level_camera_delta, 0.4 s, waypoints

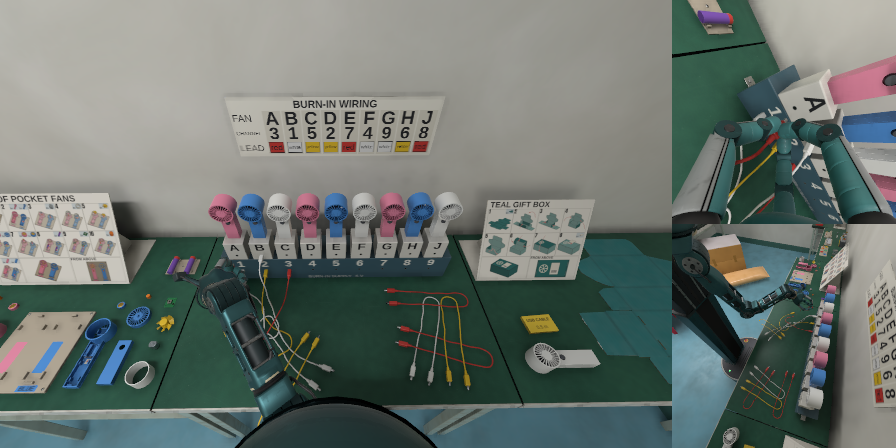R -299 644 450, -10 50 86, 82 -45 36, 1, tips 0 -13 150, 1 0 144, -11 7 150. Base. Head 0 46. Camera 786, 0 72 70, 100 0 0

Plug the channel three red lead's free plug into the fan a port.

R500502518500500500499t499517490i496496497m520481482 B500500500 E501501
